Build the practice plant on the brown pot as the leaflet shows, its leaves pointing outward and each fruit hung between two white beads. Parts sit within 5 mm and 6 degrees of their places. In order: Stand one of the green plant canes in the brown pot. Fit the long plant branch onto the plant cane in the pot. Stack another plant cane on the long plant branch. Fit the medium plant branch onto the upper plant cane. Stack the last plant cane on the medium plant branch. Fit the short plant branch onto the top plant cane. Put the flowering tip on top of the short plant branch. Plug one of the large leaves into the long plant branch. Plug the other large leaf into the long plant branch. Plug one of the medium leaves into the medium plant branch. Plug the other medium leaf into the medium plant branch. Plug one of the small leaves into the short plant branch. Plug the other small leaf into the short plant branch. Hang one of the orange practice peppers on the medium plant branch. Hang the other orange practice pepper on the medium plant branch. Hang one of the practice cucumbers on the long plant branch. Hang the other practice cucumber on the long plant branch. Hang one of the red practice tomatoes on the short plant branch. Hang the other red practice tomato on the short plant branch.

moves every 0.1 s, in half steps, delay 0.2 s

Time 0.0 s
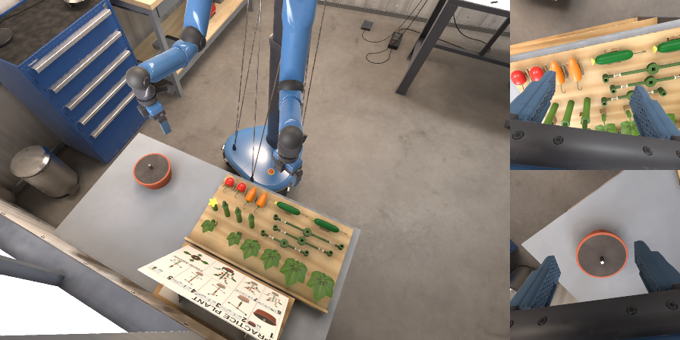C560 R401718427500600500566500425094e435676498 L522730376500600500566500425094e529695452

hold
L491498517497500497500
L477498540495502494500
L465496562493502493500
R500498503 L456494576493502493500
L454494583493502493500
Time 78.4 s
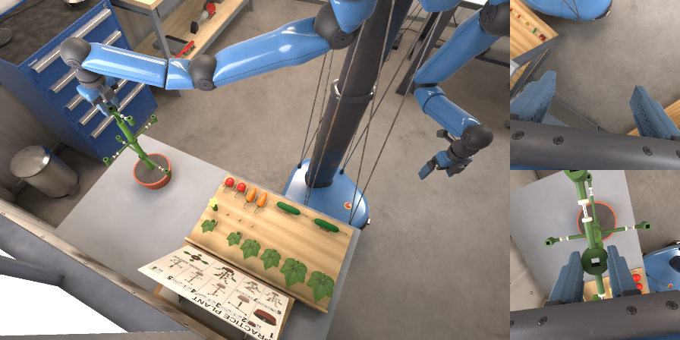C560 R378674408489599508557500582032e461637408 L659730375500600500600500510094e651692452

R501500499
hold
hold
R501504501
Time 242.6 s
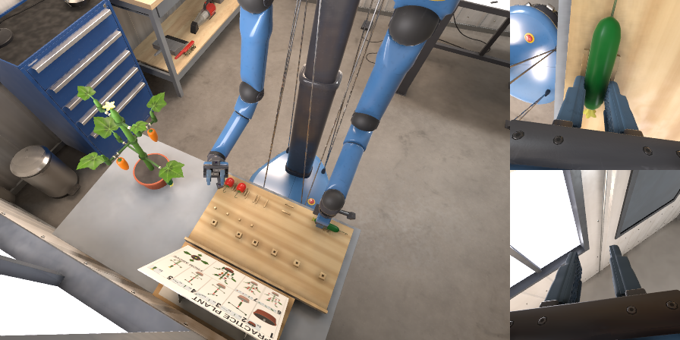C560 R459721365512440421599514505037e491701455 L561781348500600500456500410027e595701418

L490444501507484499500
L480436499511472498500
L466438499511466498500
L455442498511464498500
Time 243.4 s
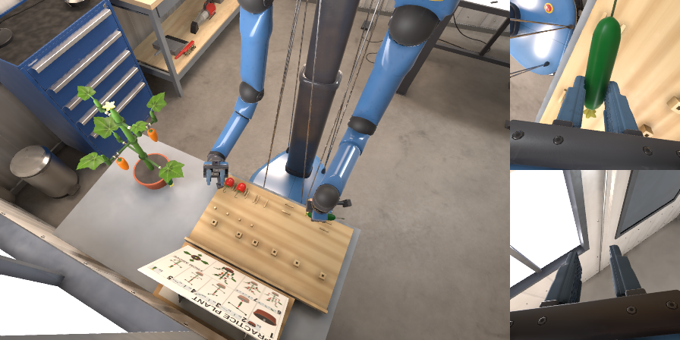C560 R459721365512440421599514505037e491701455 L548758348501599513494513401027e589700408

L436462496510464499500
L435464498511464500500
L435464498511464500500
L435464498513464499500
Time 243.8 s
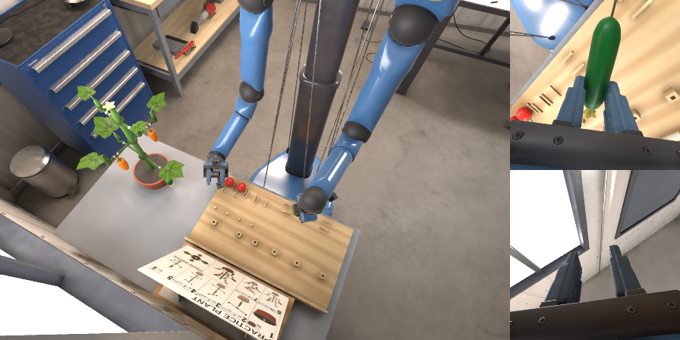C560 R459721365512440421599514505037e491701455 L534749347497598521522521405027e581697400

L434466496511464498500
L434466496511464498500
L432466498513462499500
L431466496513462499500
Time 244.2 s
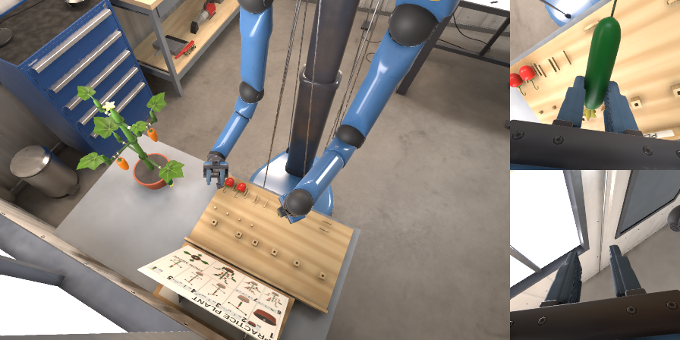C560 R459721365512440421599514505037e491701455 L519742346492596528547528417027e573693392

L431466496513464499500
L434466496511464498500
L432468498511464498500
L432470498513464499500
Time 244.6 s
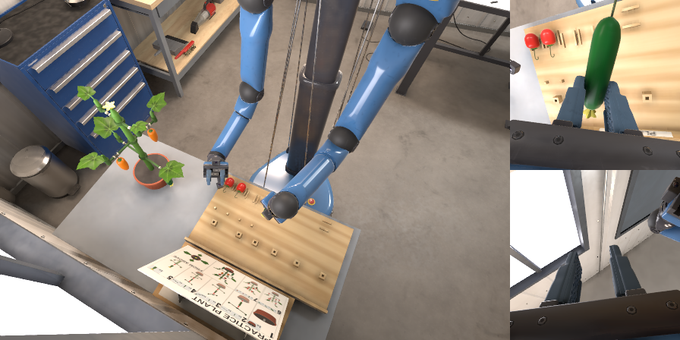C560 R459721365512440421599514505037e491701455 L504734345485593534569534436027e565688385

L432470498513464499500
L431470499513464496500
L431472499513464496500
L431474499511464498500
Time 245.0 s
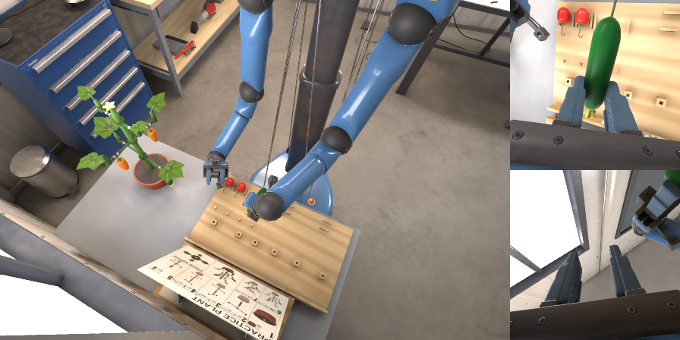C560 R459721365512440421599514505037e491701455 L489728345477590538584538461027e557681380

L431478502511464498500
L431480502511464498500
L430484505513466499500
L436488505511466498500
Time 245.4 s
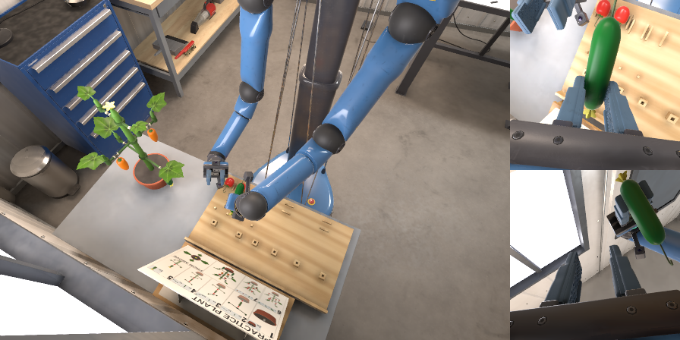C560 R459721365512440421599514505037e491701455 L473723345469587538592537489027e549674377

L445492505507470499500
L459496506506476500500
L479498503
hold
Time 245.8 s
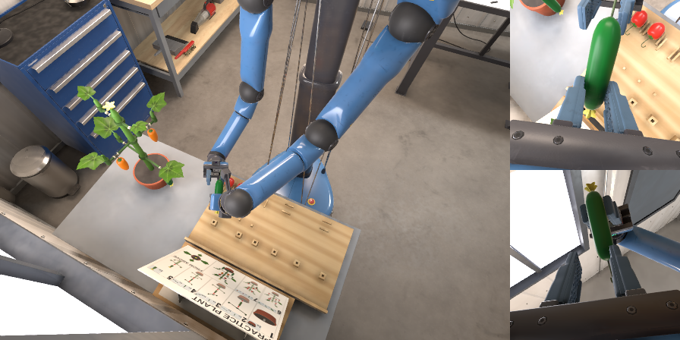C560 R459721365512440421599514505037e491701455 L461721346462585537592536513027e544669377

hold
L501500501500498500500
hold
L500500500500500500500
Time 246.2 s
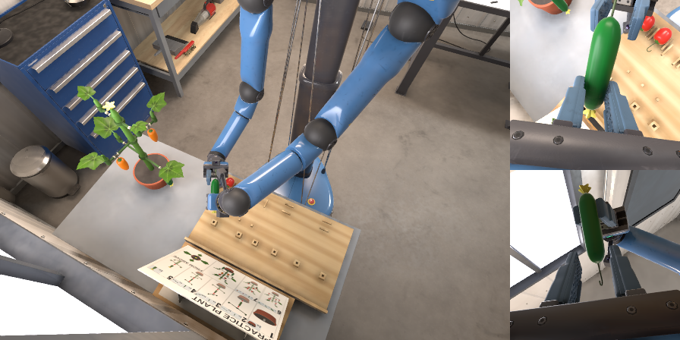C560 R459721365512440421599514505037e491701455 L460721346461585536592536515027e544669377

hold
hold
R502490487
R505478473501500499500
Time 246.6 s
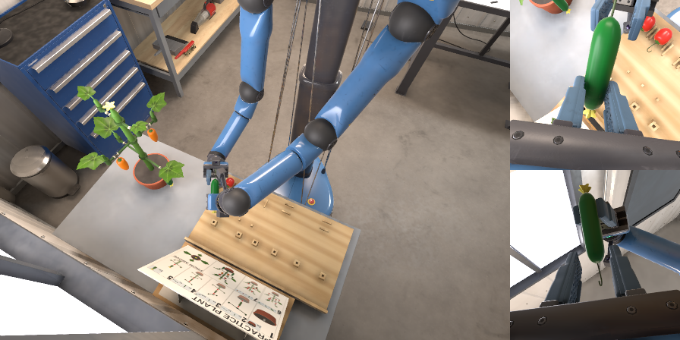C560 R459721365512440421599514505037e491701455 L460721346461585536592536515027e544669377

R505474468
R505474468
R504480475
R502486485
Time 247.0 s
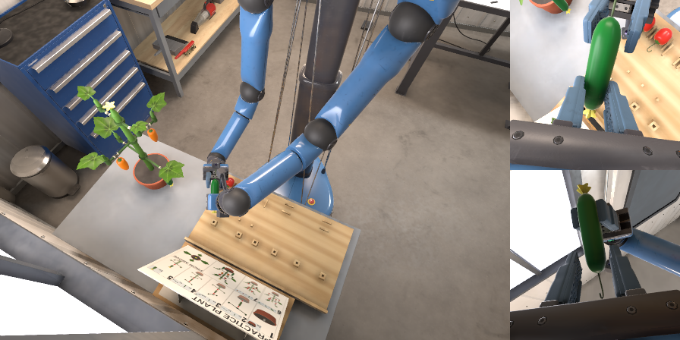C560 R460716359512441420599513505037e492701455 L460721346461585536592536515027e544669377

R502494493
hold
hold
R500498500500500500463
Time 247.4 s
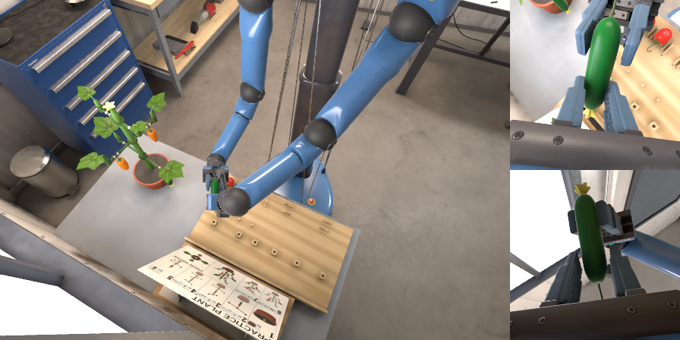C560 R461714356512441420599513505037e492701455 L460721346461585536592536515027e544669377

hold
hold
hold
hold
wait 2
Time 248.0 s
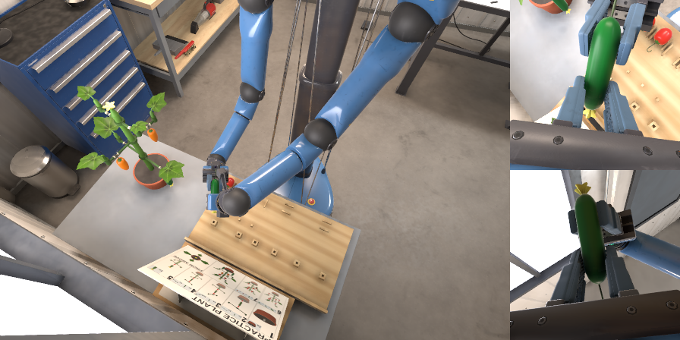C560 R460714356512441420599513505028e492701455 L460721346461585536592536515027e544669377

hold
L500500500500500500510
L500500500500500500508
hold
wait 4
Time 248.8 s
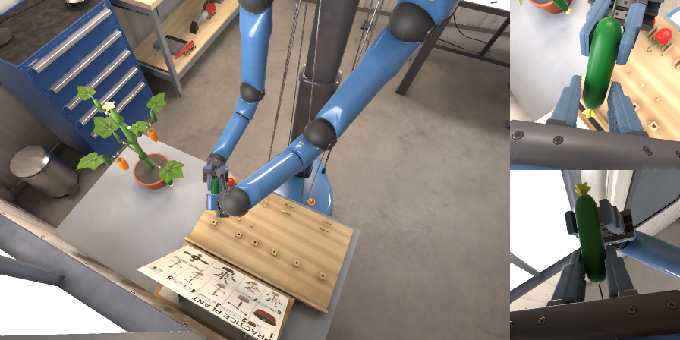C560 R461714356512441420599513505028e492701455 L460721346461585536592536515035e544669377

hold
L506488497
L512476492
L518464484
L526454481
L553452489492504500500
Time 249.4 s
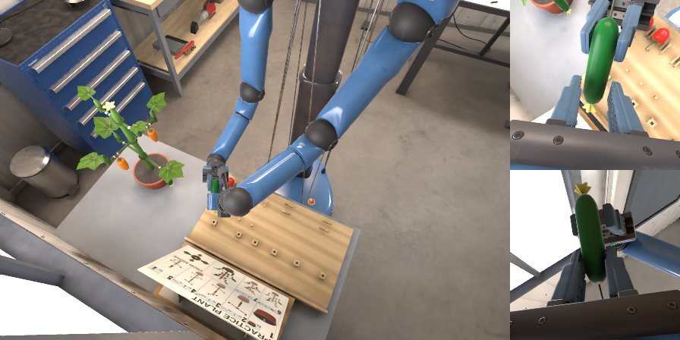C560 R460714356512441420599513505028e492701455 L462717344461585536592536515035e545669376

L582462503483506497500
L597484519479508498500
L602502528476508501540
L602514533476508501540
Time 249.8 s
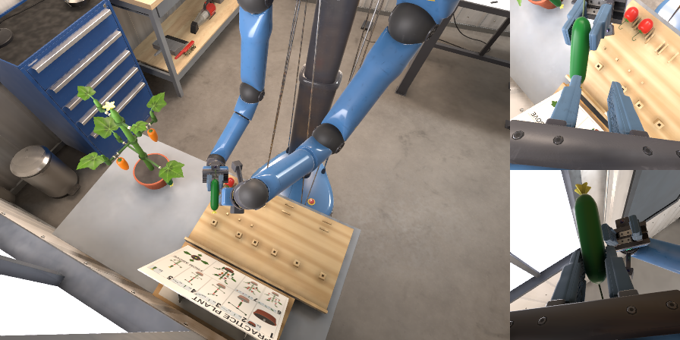C560 R460714356512441420599513505028e492701455 L478709344463588528593537507035e555680381

R498502504 L599520533477510499540
R482518522509498497500 L598524532476510498540
R463534543520496492500 L599526531476510498540
R451548559526498490500 L599526531480510496540
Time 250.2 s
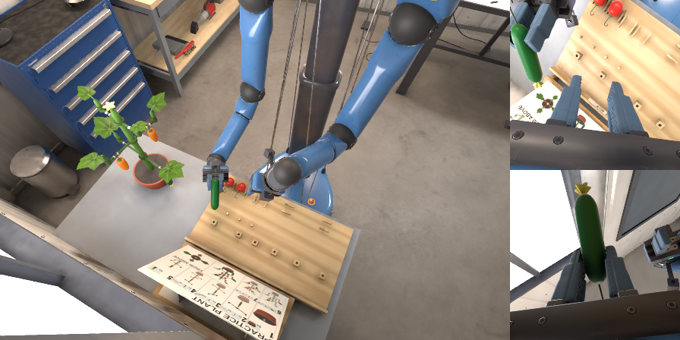C560 R459716358512443419599512506028e492701456 L500712351464592513593537494046e571693395

R445556567530500488500 L599528531480510494534
R441558569532502487500 L601528532482508492500
R437556567532504487500 L601528532486508491500
R437556570533508488500 L599530531489508488500
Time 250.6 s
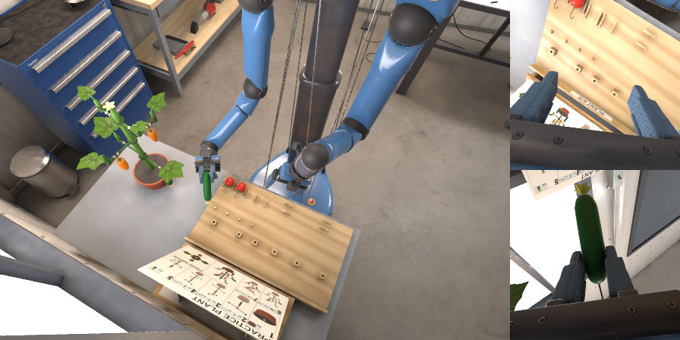C560 R447727372508461408600502508028e496702460 L521718358467594502593533483094e587700410

R435552571533510488500 L599530531489508485500
R435544574530514488500 L602530533492510483500
R433536578529516490500 L602528533495510483500
R433530581530520491500 L602530533496508481500
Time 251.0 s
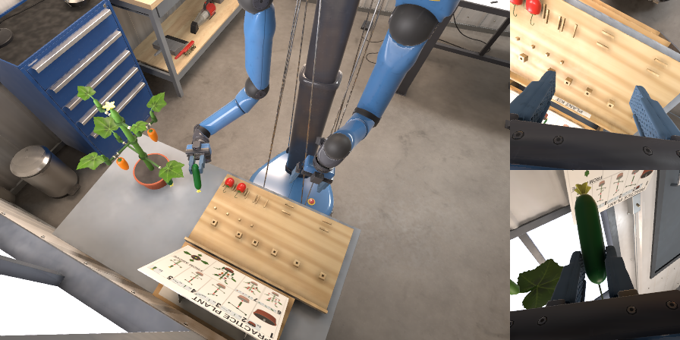C560 R433739388499484401600492500028e497702461 L544724365476597496594522474094e600701426

R432524582530522491500 L603530535499508479500
R432520585527524491500 L601530535502508479500
R430518587526524492500 L595530532505508479500
R428514584526526495500 L583526527505508482500
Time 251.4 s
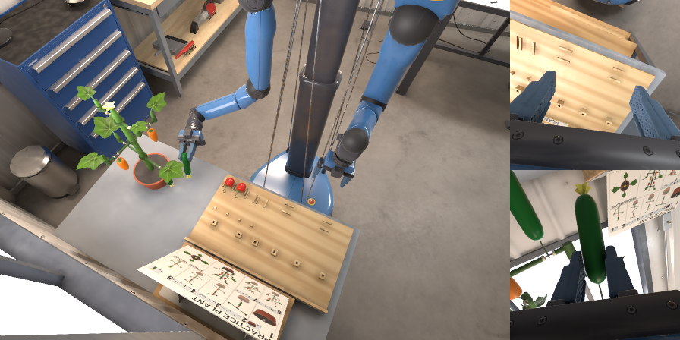C560 R418745407483506402597486482028e498702461 L566730372489599497594509468094e607699441

R425512584526528495500 L564520522505506485500
R422514581523530495500 L536512513
R418514576521530497500 L513506505502502496500
R410518567521530497500
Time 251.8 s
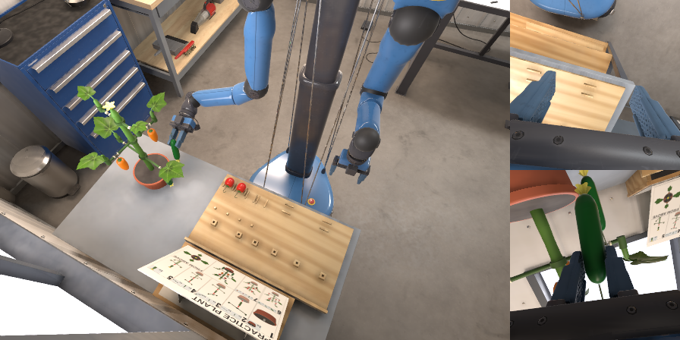C560 R402748426464525410591487460028e495702461 L579734377499600500594501465094e607697449

R403524554521530497500
R400532530521532497500
R398536505521532497500
R405536480519528496500
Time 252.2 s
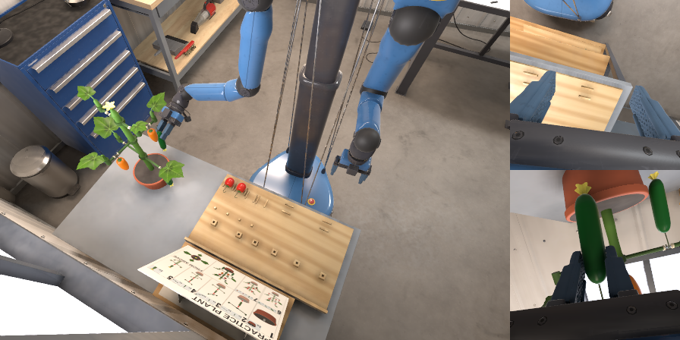C560 R382754438446539425579493439028e485701463 L580735377500600500593500464094e607697449

R416534463516526496500
R436528461513520496500
R455518463509514497500
R461508455
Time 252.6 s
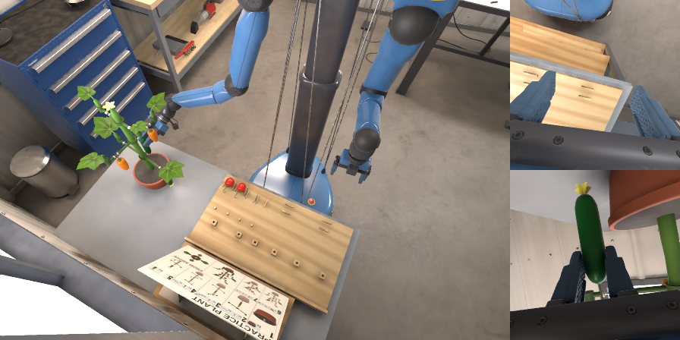C560 R364761432435548442566499425028e474699462 L580735377500600500593500464094e607697449

R461502446
R465496448
R472494458
R481488474
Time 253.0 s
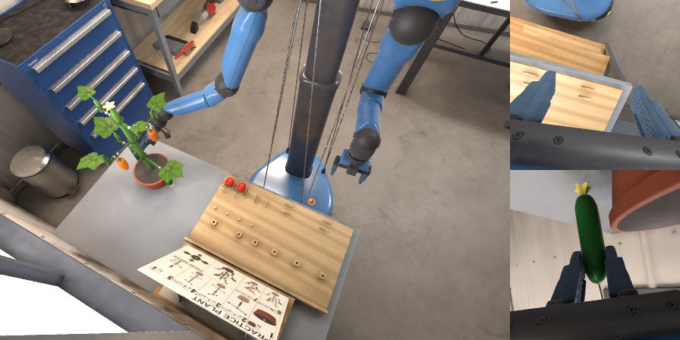C560 R355762422433550445564500423028e465696459 L580735377500600500593500464094e607697449

R492482486
R499476496
R501472501
R504476507
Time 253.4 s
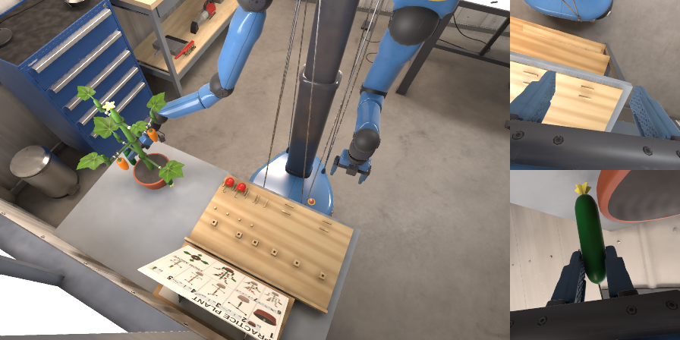C560 R353759418433550445564500423028e464696457 L580735377500600500593500464094e607697449

R508482509
R505490506
hold
hold
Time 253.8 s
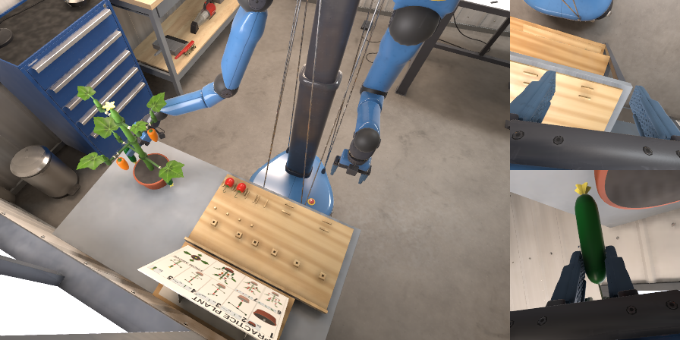C560 R354755419433550445564500423028e467697458 L580735377500600500593500464094e607697449

R503502506501500499500
R507504510503500497500
R507506510
R507508507
R505510506
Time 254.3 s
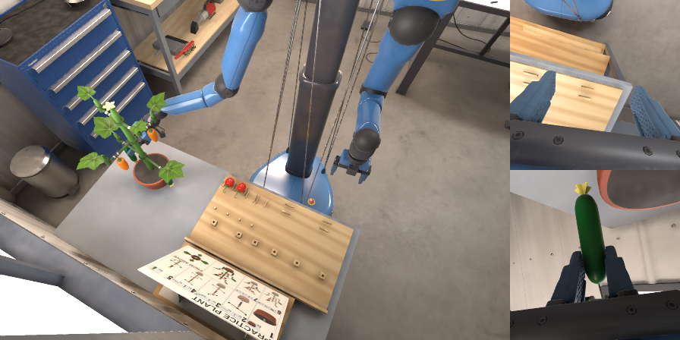C560 R354756421434551445564500423028e468697459 L580735377500600500593500464094e607697449

R503510503
R501508501
R500506500
hold
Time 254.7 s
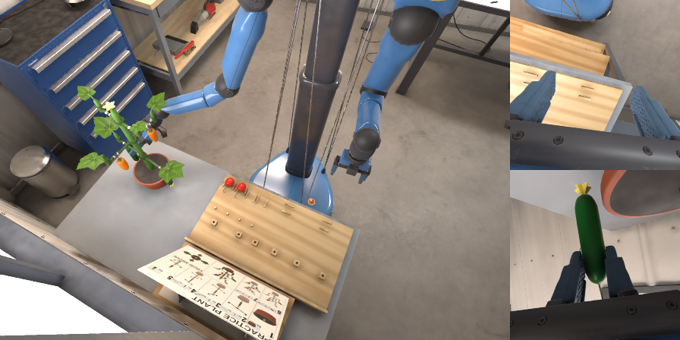C560 R355758422434551445564500423028e468697459 L580735377500600500593500464094e607697449

hold
hold
R500498500500500500510
hold
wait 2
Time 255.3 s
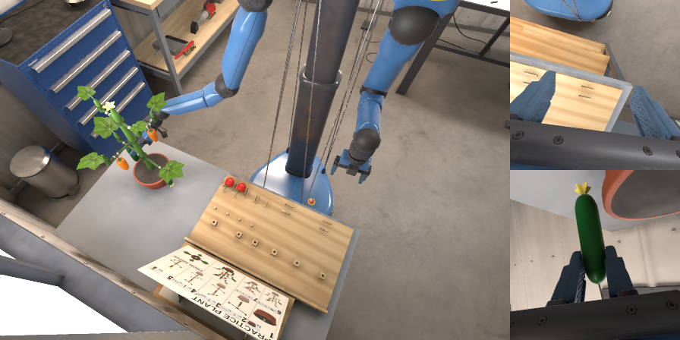C560 R355758422434551445564500423028e468697459 L580735377500600500593500464094e607697449

hold
hold
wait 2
R508496506
R514490512
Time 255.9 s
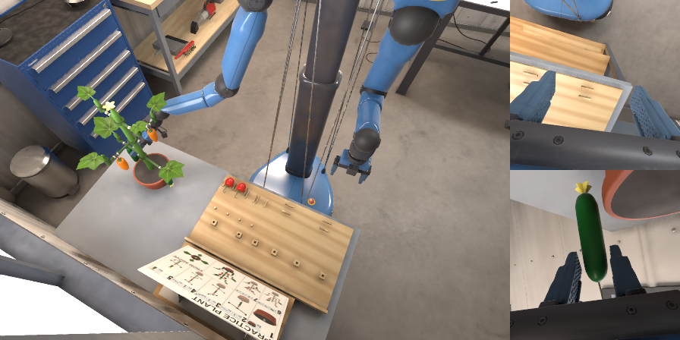C560 R355758422434551445564500423038e468697459 L580735377500600500593500464094e607697449

R523482519
R534476525500498497500
R561486531502492487500
R587498531505484476500
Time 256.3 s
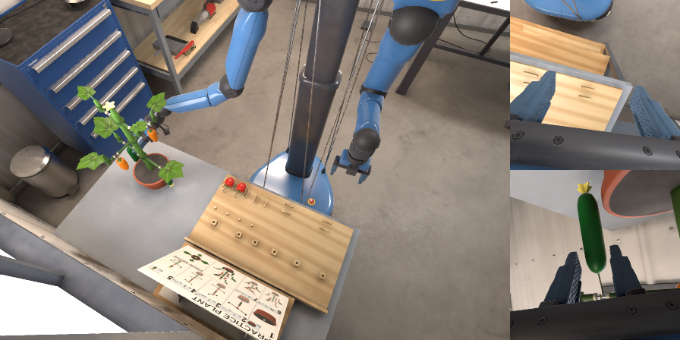C560 R361755426435552445564499423038e475699460 L580735377500600500593500464094e607697449

R601518515508478473500
R606534494509474475508
R607542474509474475500
R605540460512474475500
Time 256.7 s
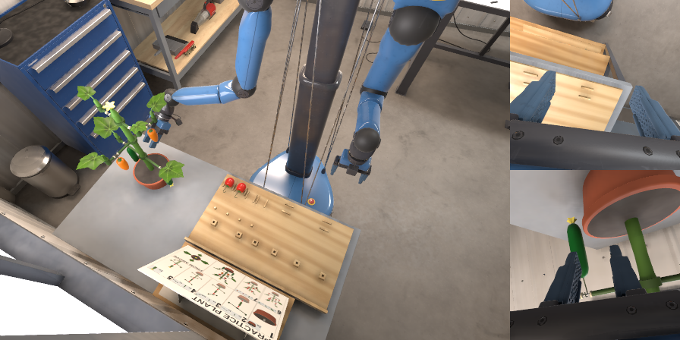C560 R382758429454565440574491433038e486701461 L580735377500600500593500464094e607697449

R602534449515474475500
R600526443516476477500
R597520440521478478500
R596514438523478478500
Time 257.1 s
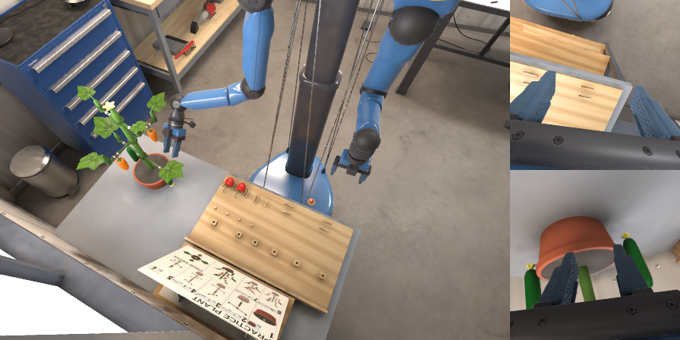C560 R404765419478578442583483446046e495702460 L580735377500600500593500464094e607697449

R596508438525480480500
R596504441528482480500
R595502444529484481500
R597498446532486484500
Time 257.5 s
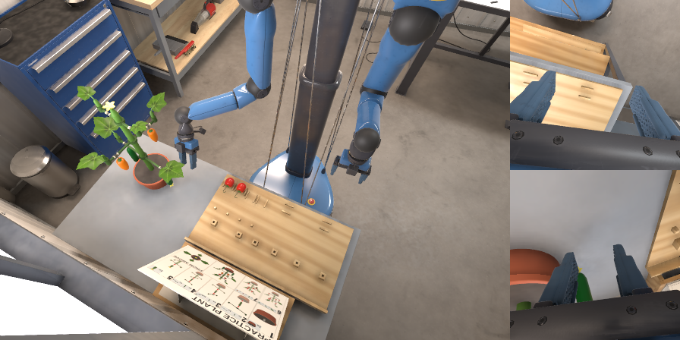C560 R425768405499590457587480455046e499702462 L580735377500600500593500464094e607697449

R597498448534490487500
R598498453534492490500
R599498457534492493500
R599500460534492496500
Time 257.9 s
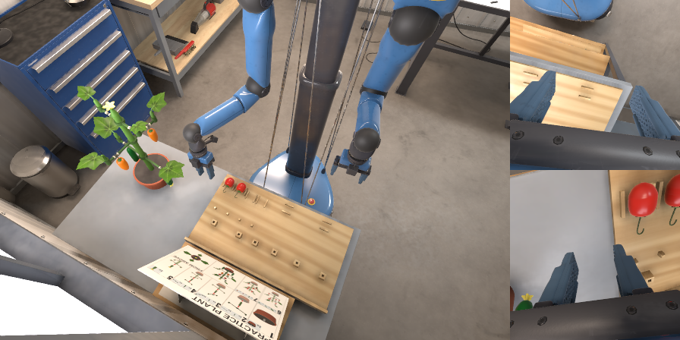C560 R447767394510598482589483457046e497702461 L580735377500600500593500464094e607697449

R600506467533496500500
R597512475531498504500
R583518486525498504500
R565520494517498503500
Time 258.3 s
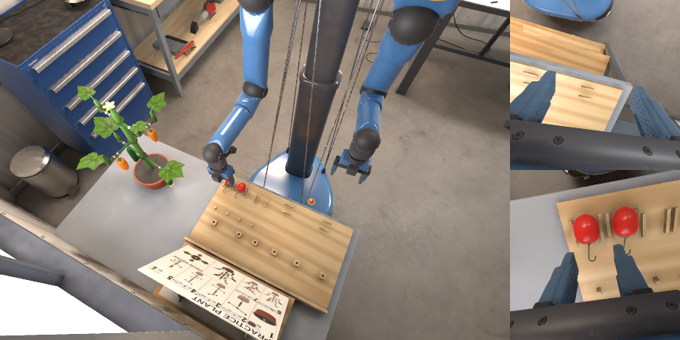C560 R468769387509599508590495457046e494701456 L580735377500600500593500464094e607697449

R537514499510500502500
R513504499
hold
hold
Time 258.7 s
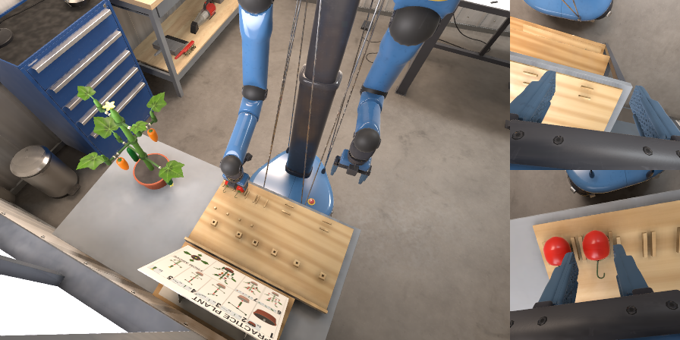C560 R477772387507598517590501457046e494701453 L580735377500600500593500464094e607697449

R501516501497502497500
R503532503496504498500
R505540506
R504540507
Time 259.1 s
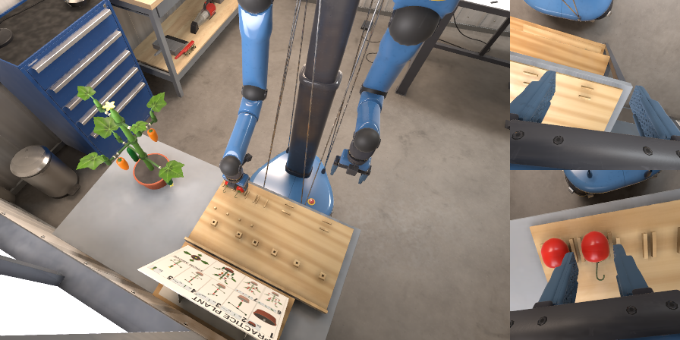C560 R478775387508599515590499456046e494701454 L580735377500600500593500464094e607697449

R503532506
R500520503
R501510501
hold
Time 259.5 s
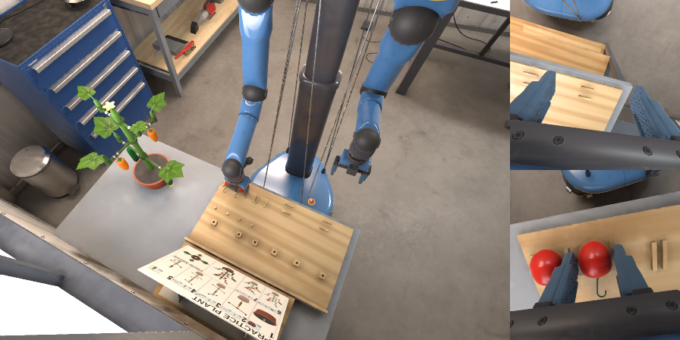C560 R478782388508599515590499455046e494701453 L580735377500600500593500464094e607697449

hold
R500498500500500500460
R500498500500500500460
R500500500500500500460
R500500500
R500500500500500500460
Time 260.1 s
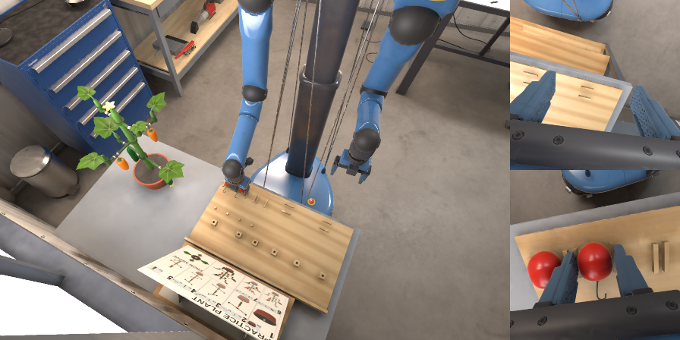C560 R478783388508599514590499455046e494701453 L580735377500600500593500464094e607697449

R500500500500500500490
R500500500500500500490
R500498500500500500490
hold
R500500500
